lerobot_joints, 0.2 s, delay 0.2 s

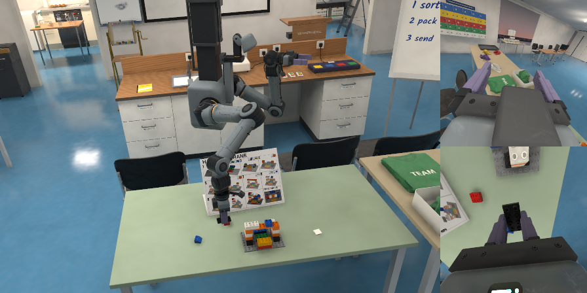R joints 110 23 108 104 61 12 -65, 233 -649 907, 0 0 -100, 46 -89 0, 31. L joints 57 2 -18 132 4 -96 13, 518 127 1421, 99 -15 2, -15 -99 3, 94. Torso joints 386. Base. Camera 636 -1854 2014, -27 82 -50, 96 28 -6
{"right_j1.pos": 110.1, "right_j2.pos": 23.5, "right_j3.pos": 107.9, "right_j4.pos": 104.1, "right_j5.pos": 60.6, "right_j6.pos": 11.8, "right_j7.pos": -65.1, "right_grip.pos": 33, "left_j1.pos": 56.9, "left_j2.pos": 2.3, "left_j3.pos": -17.7, "left_j4.pos": 131.8, "left_j5.pos": 4.4, "left_j6.pos": -96.1, "left_j7.pos": 13.2, "left_grip.pos": 100, "t1.pos": 386.1, "forward.pos": 0.0, "left.pos": 0.0, "turn_left.pos": 0.0}

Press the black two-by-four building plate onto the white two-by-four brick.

{"right_j1.pos": 111.9, "right_j2.pos": 16.4, "right_j3.pos": 113.7, "right_j4.pos": 98.1, "right_j5.pos": 57.5, "right_j6.pos": 16.8, "right_j7.pos": -49.4, "right_grip.pos": 0, "left_j1.pos": 56.9, "left_j2.pos": 2.2, "left_j3.pos": -17.7, "left_j4.pos": 131.9, "left_j5.pos": 4.4, "left_j6.pos": -96.2, "left_j7.pos": 13.1, "left_grip.pos": 100, "t1.pos": 386.3, "forward.pos": 0.0, "left.pos": 0.0, "turn_left.pos": 0.0}
